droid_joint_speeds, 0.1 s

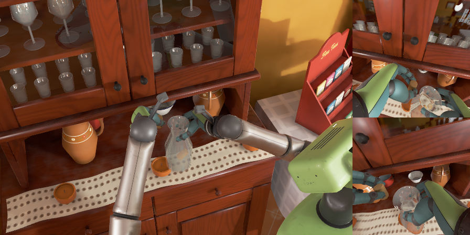R joints 50 17 -44 110 10 -90 105, 624 -28 223, 46 56 -69, 76 -64 -1, 46, tips 14 15 125, 21 74 126, 5 78 126, -13 75 122, -27 69 110. L joints 67 28 -46 94 54 -71 72, 653 32 292, 7 -67 -74, -99 -11 0, 17, tips 15 -31 124, 24 -63 126, 6 -64 125, -10 -42 56, -22 -42 51. Camera -146 556 1249, 57 -42 -71, -62 -78 -4

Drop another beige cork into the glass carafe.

[0.00, 0.00, 0.00, 0.00, 0.00, 0.00, 0.00, 0.67, 0.000, 0.000, 0.000, 0.000, 0.000, 0.000, 0.000, 0.000, 0.000, 0.000, 0.000, 0.000, 0.000, 0.000, 0.000, 0.07, -0.20, -0.09, 0.19, -0.22, -0.22, 0.35, 0.97, 0.000, 0.000, 0.000, 0.000, 0.000, 0.000, 0.000, 0.000, 0.000, 0.000, 0.000, 0.000, 0.000, 0.000, 0.000]
